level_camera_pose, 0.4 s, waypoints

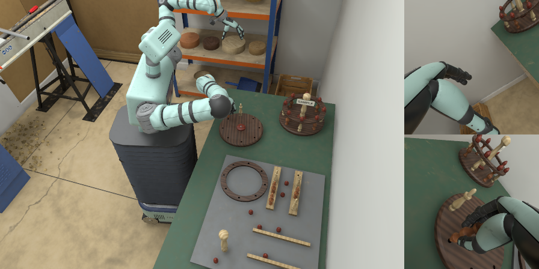R 46 1059 1079, 1 100 0, 97 -1 -23, 13, tips 13 26 105, 21 51 106, 5 52 105. L 92 868 1438, 0 100 0, -99 0 10, 81, tips 13 10 103, 18 -89 104, 3 -90 105. Base. Camera 2014, -6 75 66, 100 8 0
R512765520501600500597499477013t500500500i500500500m500500500 L523717609500600500401500510081t500500500i500500500m500500500 B500500500

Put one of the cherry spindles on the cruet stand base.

R512767519501600500597499477000t501507498i499496498m500497499
